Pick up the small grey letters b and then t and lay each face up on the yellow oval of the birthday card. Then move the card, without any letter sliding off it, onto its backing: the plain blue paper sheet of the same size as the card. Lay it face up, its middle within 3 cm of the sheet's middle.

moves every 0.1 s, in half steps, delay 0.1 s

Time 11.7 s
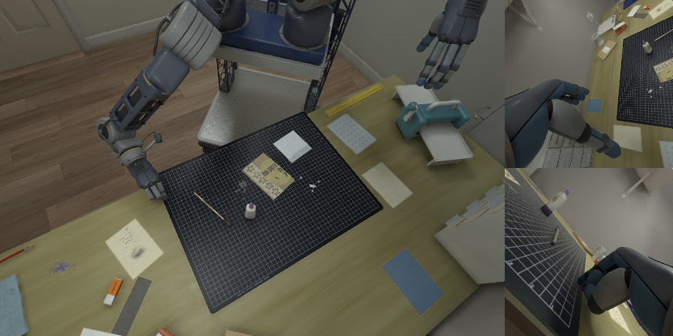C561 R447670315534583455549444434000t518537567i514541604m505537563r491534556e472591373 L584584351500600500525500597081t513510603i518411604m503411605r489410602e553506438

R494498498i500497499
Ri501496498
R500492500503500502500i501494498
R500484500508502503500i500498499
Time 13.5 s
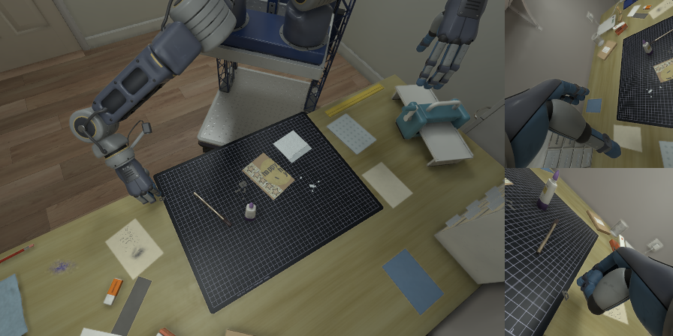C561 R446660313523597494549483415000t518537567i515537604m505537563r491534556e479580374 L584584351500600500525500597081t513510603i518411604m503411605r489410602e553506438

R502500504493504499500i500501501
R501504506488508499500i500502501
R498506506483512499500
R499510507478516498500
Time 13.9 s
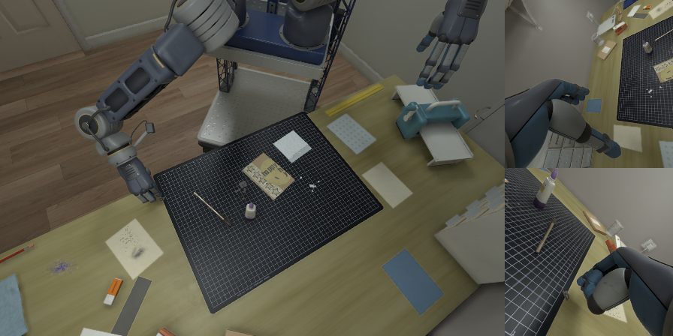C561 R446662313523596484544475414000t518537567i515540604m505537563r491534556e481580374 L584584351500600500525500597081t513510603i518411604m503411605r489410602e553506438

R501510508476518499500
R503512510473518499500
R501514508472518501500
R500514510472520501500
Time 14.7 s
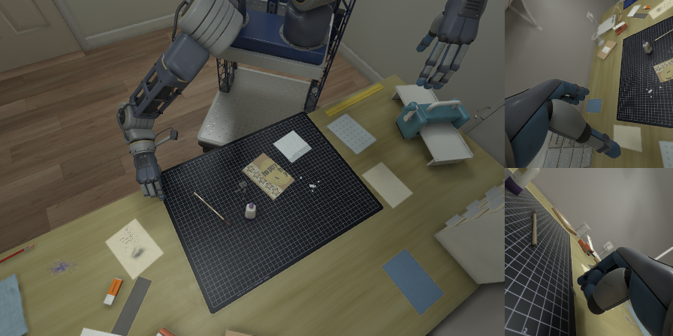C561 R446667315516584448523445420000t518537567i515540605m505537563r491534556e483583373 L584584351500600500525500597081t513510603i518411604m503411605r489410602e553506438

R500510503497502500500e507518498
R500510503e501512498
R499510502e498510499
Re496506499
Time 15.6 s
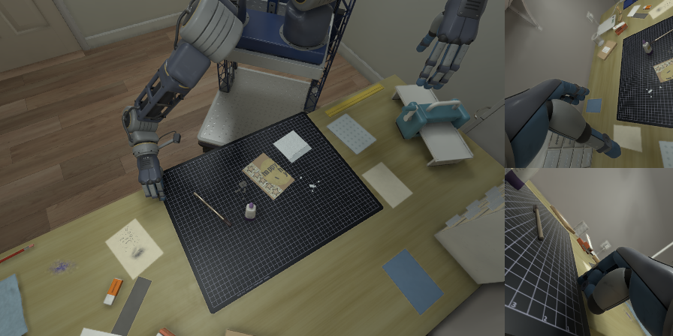C561 R446670315516583447523444420000t518537567i515540605m505537563r491534556e483586373 L584584351500600500525500597081t513510603i518411604m503411605r489410602e553506438

R500498503500490500500
R503498502500488500500
R503498502500484500500
R503498502498480499500
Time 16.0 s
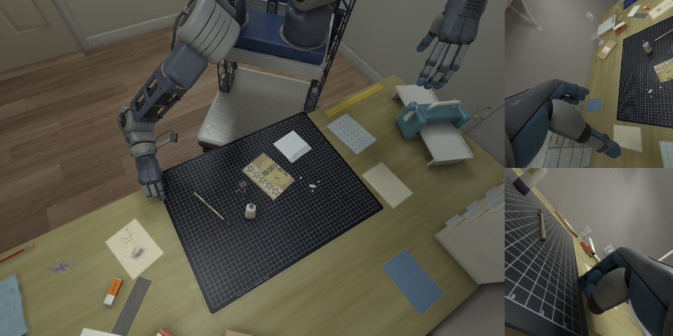C561 R447670315519583448528444422000t518537567i514540605m505537563r491534556e481587373 L584584351500600500525500597081t513510603i518411604m503411605r489410602e553506438

R499500502498480499500
R497498500500478500500
R494498498500478500500
R495498496500480500500
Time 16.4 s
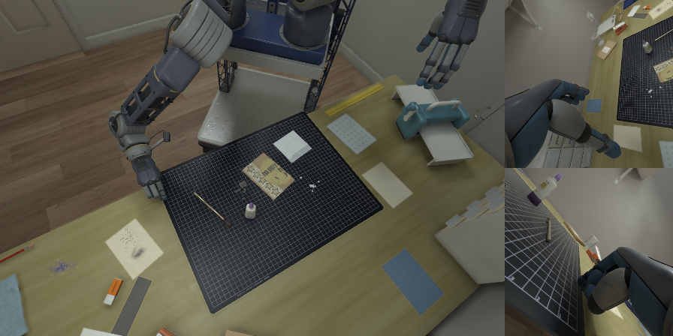C561 R447669315528583452541444428000t518537567i514540605m505537563r491534556e476590373 L584584351500600500525500597081t513510603i518411604m503411605r489410602e553506438

R495498496499484502500
R495498496499486502500
R494498498500488500500
R496498499500490500500
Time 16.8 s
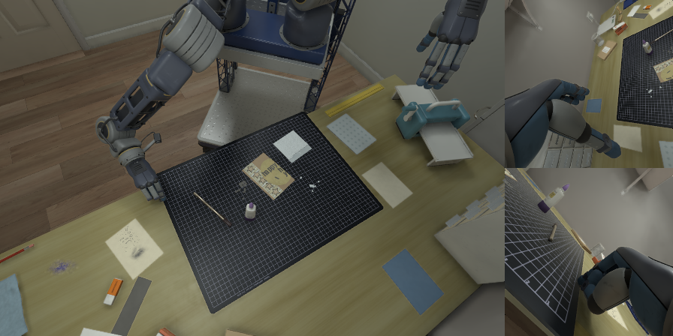C561 R446670314532583455549444433000t518537567i514540605m505537563r491534556e473593373 L584584351500600500525500597081t513510603i518411604m503411605r489410602e553506438

hold
R499498502500498500500
hold
hold
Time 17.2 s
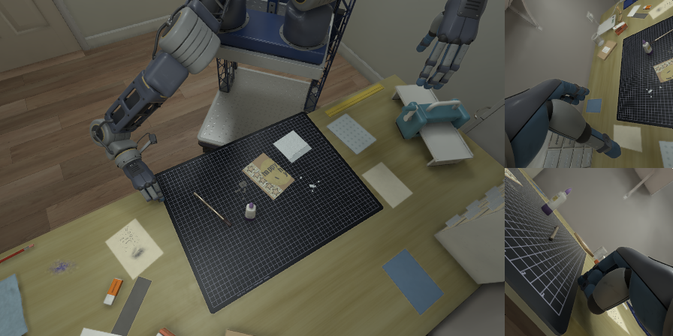C561 R446670314535583456552444435000t518537567i514540605m505537563r491534556e471594373 L584584351500600500525500597081t513510603i518411604m503411605r489410602e553506438

R502492501503500500500e504502498
R500484500507500501500e508492499
R501478498515502504500e518478499
R502476497523506506500e524472499
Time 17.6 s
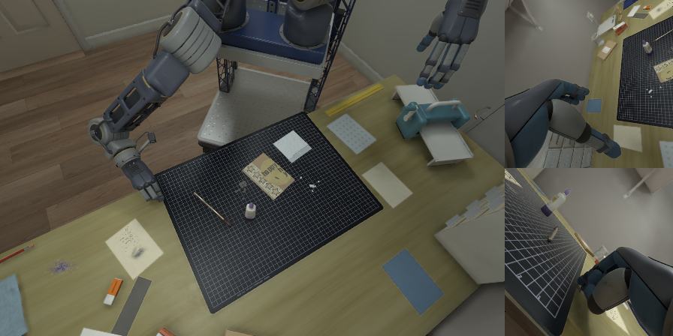C561 R445668314535584459552446434000t518537567i514540605m505537563r491534556e472593373 L584584351500600500525500597081t513510603i518411604m503411605r489410602e553505438

R502474494529508508500e531470499
R502476494534508509500
R502476494534508509500
R501476496532506507500
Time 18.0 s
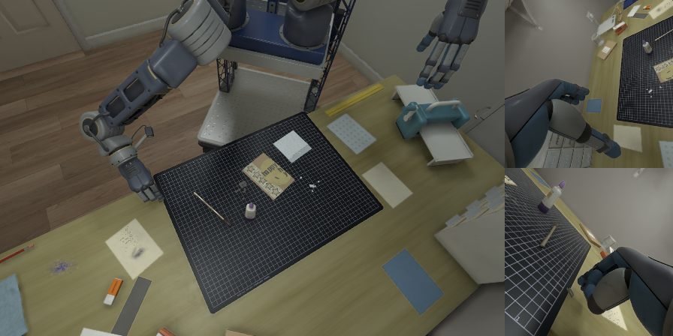C561 R446663314528594478551466421000t518537567i514540605m505537563r491534556e479585373 L584584351500600500525500597081t513510603i518411604m503411605r489410602e553506438

R500480497525506507500
R501488498518504504500
R500492500509502502500
hold
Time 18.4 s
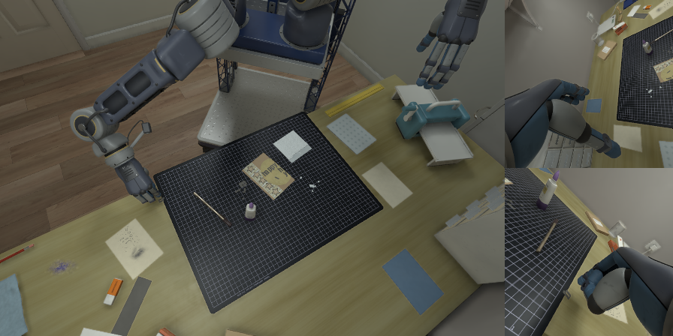C561 R446661313524597492549481415000t518537567i514540605m505537563r491534556e481583373 L584584351500600500525500597081t513510603i518411604m503411605r489410602e553506438

R502498501
hold
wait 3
R500496503
hold
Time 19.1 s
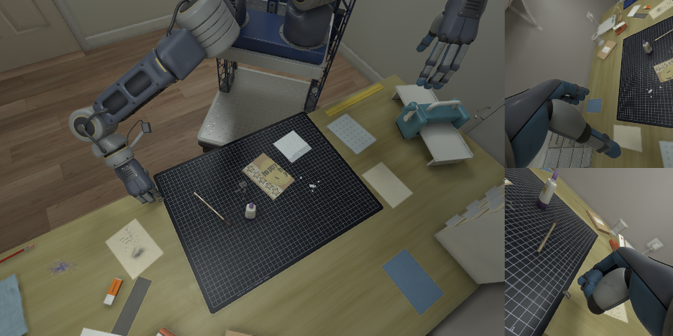C561 R446660313524597494549483414000t518537567i514540605m505537563r491534556e481583373 L584584351500600500525500597081t513510603i518411604m503411605r489410602e553506438

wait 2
Rt500500502i500503501
Rt499498515i499514503
Rt497484532i498532503
Rt496464534i499537501
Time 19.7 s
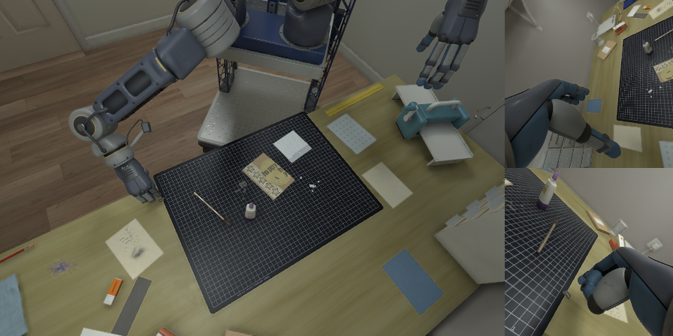C561 R446660313524597494549483414000t518537576i514547607m505537563r491534556e481583373 L584584351500600500525500597081t513510603i518411604m503411605r489410602e553506438

Rt496456521i500533497
Rt498468506i500522495
Rt499483499
Rt500493498
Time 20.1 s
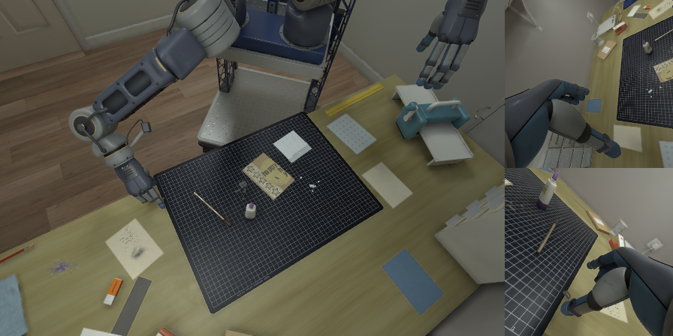C561 R446660313524597494549483414050t513497605i513581606m505537563r491534556e481583373 L584584351500600500525500597081t513510603i518411604m503411605r489410602e553506438

hold
hold
R499502502504500501500t500507500i500494498
R499508502510500503500t500514496i500488491
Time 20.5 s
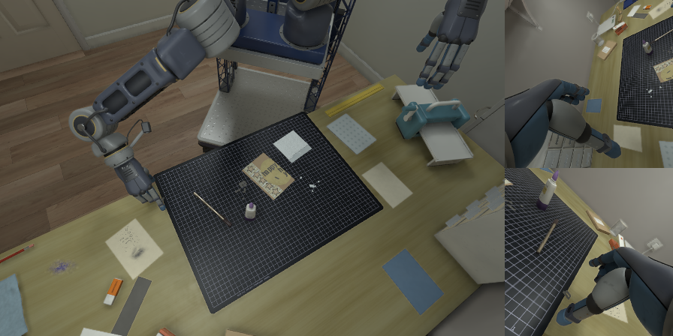C561 R446660313524597494549483414059t513490603i513585605m505537563r491534556e481583373 L584584351500600500525500597081t513510603i518411604m503411605r489410602e553506438

R496516502516498505500t499516489i500488490
R496522502519498508500t499513488i500490488
R496520502518500506500t500511491i501490493
R499512502513500505500t501511496i501490497
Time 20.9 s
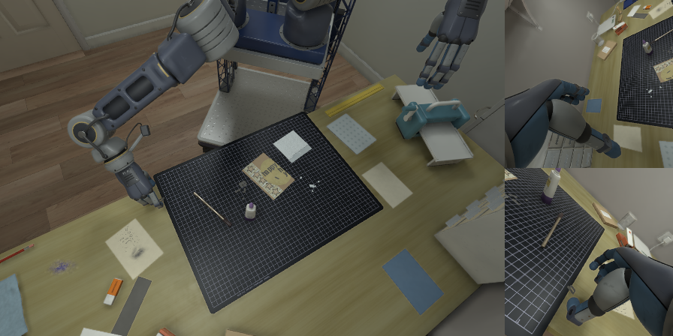C561 R445664314520598506550495413032t513509593i513569594m505537563r491534556e481587373 L584584351500600500525500597081t513510603i518411604m503411605r489410602e553506438

R499504502t501510498i501491499
Rt501505499
Rt500501500i500495500
Rt500499500i500497500
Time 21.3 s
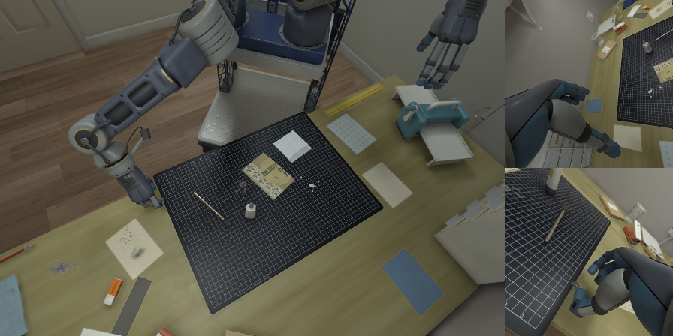C561 R445666314518598510550500413017t514519590i514559592m505537563r491534556e481588373 L584584351500600500525500597081t513510603i518411604m503411605r489410602e553506438

Rt500501500
Rt500503500
Rt500501499i500498499
Rt500503499i501495498m500500499r500500498
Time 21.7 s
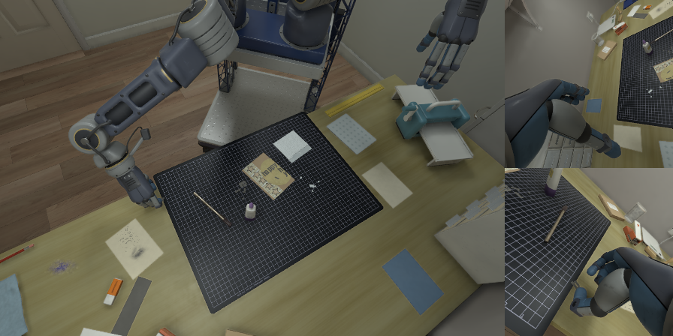C561 R445666314518598510550500413015t514519591i514557592m505537563r491534556e481588373 L584584351500600500525500597081t513510603i518411604m503411605r489410602e553506438

Rt500501500i500499500m501500500r500500499
R500504500t500503499i500498499m500500499r500500499
R498510499t500501501i499503501m500500501r500500501
R498520499
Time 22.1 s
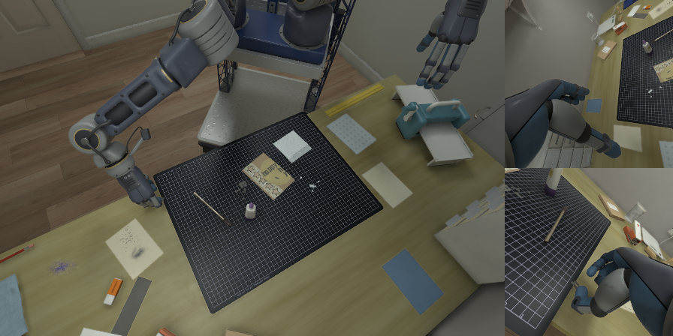C561 R445666314518598510550500413012t514522590i515555591m505537562r491534555e481588373 L584584351500600500525500597081t513510603i518411604m503411605r489410602e553506438

R498526499i500502501
R500524500
R500518500
R500514500e500516500
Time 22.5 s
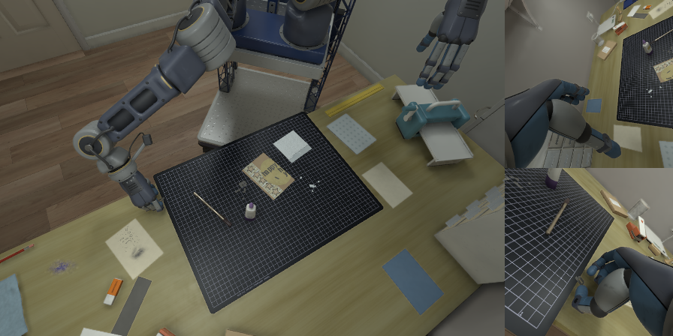C561 R444672313518598510550500413012t514522591i515557592m505537563r491534556e479592373 L584584351500600500525500597081t513510603i518411604m503411605r489410602e553506438

R500510500e498516499
hold
hold
hold
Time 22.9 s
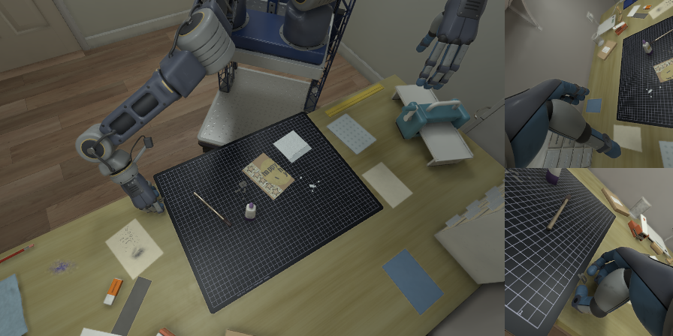C561 R444673313518598510550500413012t514522590i515557592m505537563r491534556e479593373 L584584351500600500525500597081t513510603i518411604m503411605r489410602e553506438

Ri499500500
Rt500505500i500495500
hold
hold
R500502503i500495500
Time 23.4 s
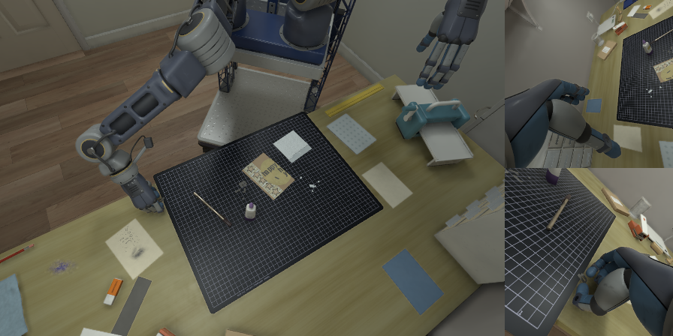C561 R444673313518598510550500413006t514526590i515553592m505537563r491534556e479593373 L584584351500600500525500597081t513510603i518411604m503411605r489410602e553506438

Ri500495500
Rt500501500i501495500
Rt500497500i501495500
Ri501495500
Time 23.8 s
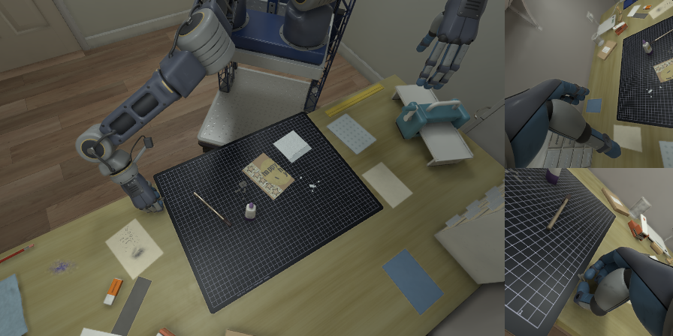C561 R444673313518598510550500413002t515527590i516547591m505537563r491534556e479594373 L584584351500600500525500597081t513510603i518411604m503411605r489410602e553506438

Ri500496500
Rt500501500i500500499m500500499r500500499
Rm500500498r500500498
Rt500502500i500501500m500500497
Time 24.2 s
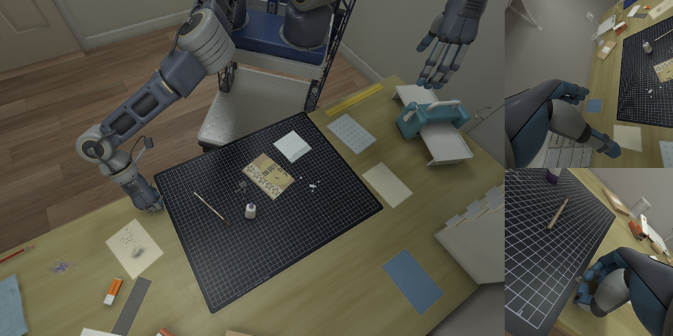C561 R444673313518598510550500413002t515526589i516545591m505537562r491534555e479594373 L584584351500600500525500597081t513510603i518411604m503411605r489410602e553506438

Rr500500498
Ri500499500
Rt500501500m500500499
hold
hold
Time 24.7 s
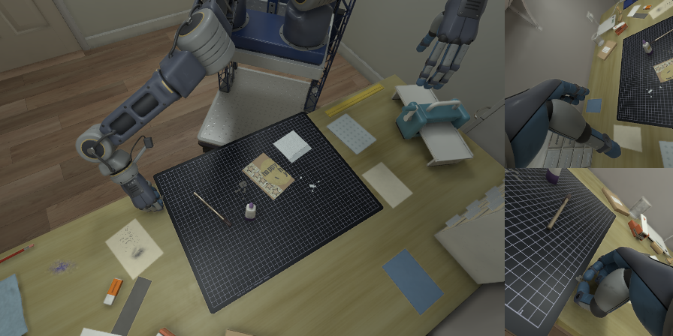C561 R444673313518598510550500413001t515527589i516545591m505537559r491534553e479594373 L584584351500600500525500597081t513510603i518411604m503411605r489410602e553506438

hold
R502498501
hold
R502496501
R502494501
R502490501t500502500
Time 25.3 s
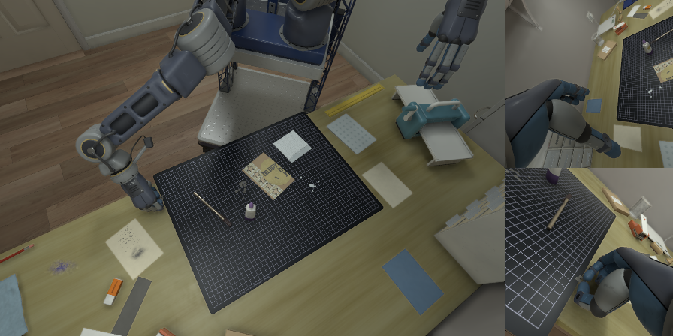C561 R444673313518598510550500413001t515527590i516545591m505537559r491534553e479593373 L584584351500600500525500597081t513510603i518411604m503411605r489410602e553506438

R500488503i500499500
R500484503
R499480502i500498500
R500478500
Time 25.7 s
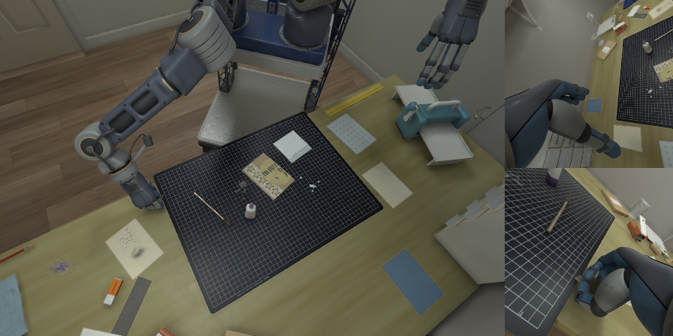C561 R444671313518598510550500413000t515528590i516545592m505537559r491534553e480591373 L584584351500600500525500597081t513510603i518411604m503411605r489410602e553506438

R500478500
R500480503
R500486503
hold
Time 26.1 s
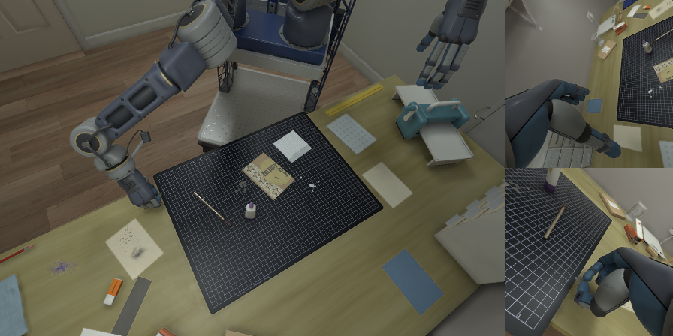C561 R444667313518598510550500413000t515528590i516545592m505537559r491534553e480589373 L584584351500600500525500597081t513510603i518411604m503411605r489410602e553506438

hold
hold
R503498502
R512496504
R527492508
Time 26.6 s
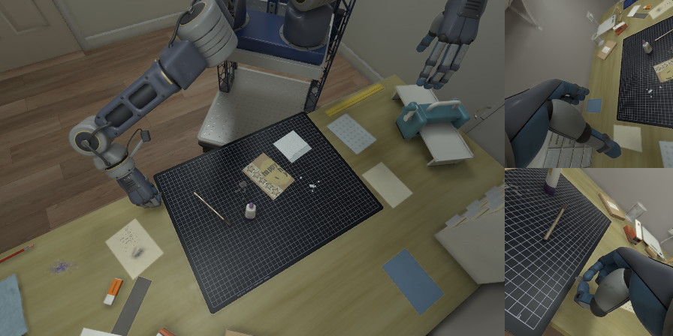C561 R445667313518598510550500413000t515528590i516545592m505537559r491534553e481589373 L584584351500600500525500597081t513510603i518411604m503411605r489410602e553506438

R540490511
R555490515500496500500e555488505
R568494517499494502500
R582498521498492503500
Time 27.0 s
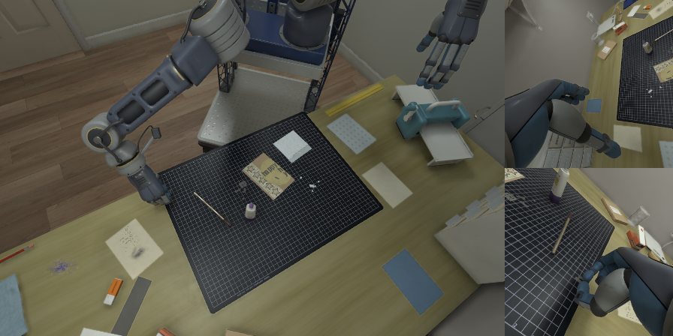C561 R453665315518598510551500414000t515528590i516545592m505537559r491534553e488586373 L584584351500600500525500597081t513510603i518411604m503411605r489410602e553506438

R593498524498490503500
R597500525498488503500
R599500526498488503500e578486523
R600500528498490503500e582488529
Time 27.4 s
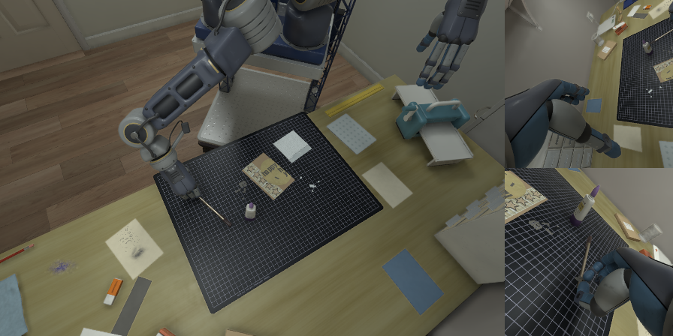C561 R471665320515598509556499417000t515528590i516545592m505537559r491534553e504581377 L584584351500600500525500597081t513510603i518411604m503411605r489410602e553506438

R601500526498490503500e577486532
R600500525499490502500e570484534
R597500525500490503500e566486536
R594498526498490503500e568490540
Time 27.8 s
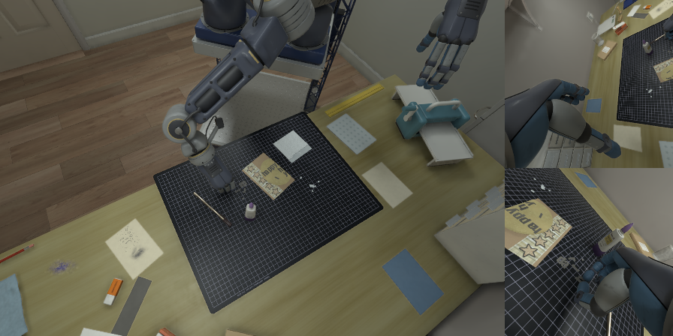C561 R495666326512599509563500423000t515528590i516545592m505537559r491534553e525577385 L584584351500600500525500597081t513510603i518411604m503411605r489410602e553506438

R590500525498490503500
R577504522499492502500
R563506517499494502500
R550508514
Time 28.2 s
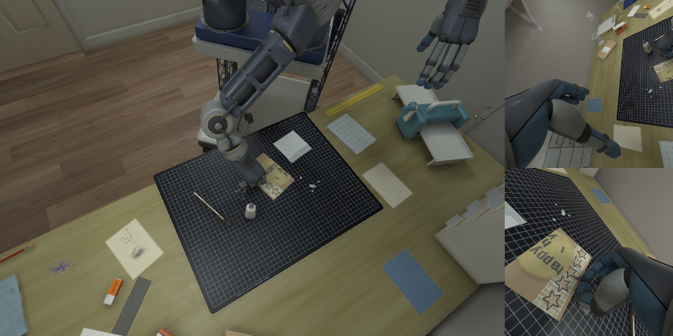C561 R511666330509599509568500426000t515528590i516545592m505537559r491534553e534576391 L584584351500600500525500597081t513510603i518411604m503411605r489410602e553506438

R541510512e526508518
R531510509
R518506506
R508502503
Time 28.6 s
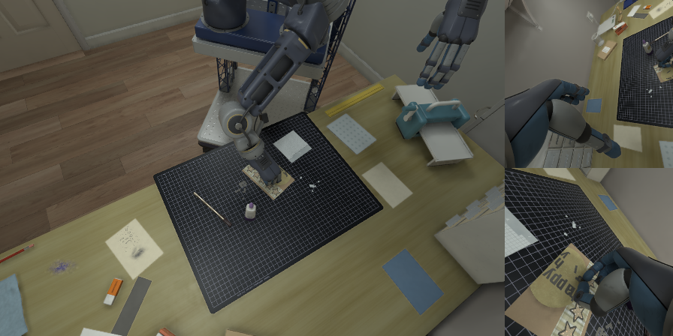C561 R520669332509599508569500427000t515528590i516545592m505537559r491534553e539576395 L584584351500600500525500597081t513510603i518411604m503411605r489410602e553505438

hold
hold
hold
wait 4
R499502502
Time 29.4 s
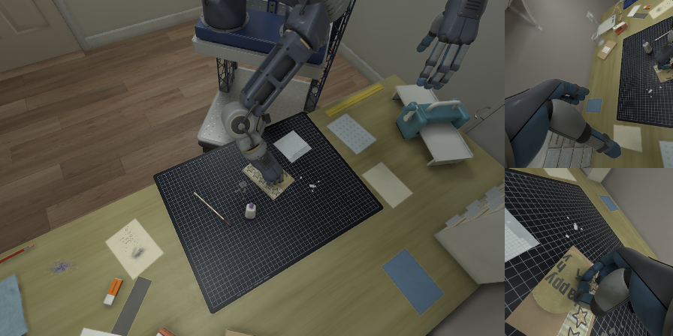C561 R521669332509599508569500427000t515528590i516545592m505537559r491534553e540576396 L584584351500600500525500597081t513510603i518411604m503411605r489410602e553506438

R497506500
R497508500
R499508502
R499504502
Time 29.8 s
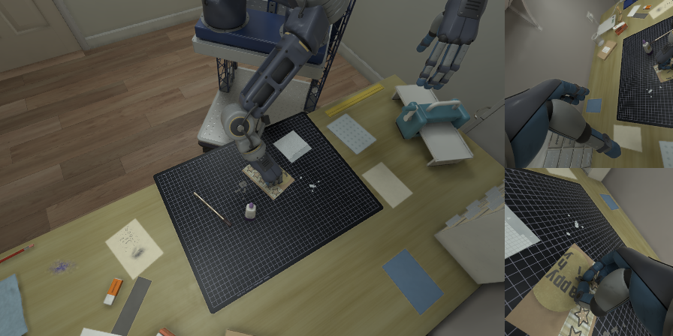C561 R521671332509599508569500427000t515528590i516545592m505537559r491534553e539578395 L584584351500600500525500597081t513510603i518411604m503411605r489410602e553506438

hold
hold
hold
Rt500501500i500499499
Rt500499500i500499500
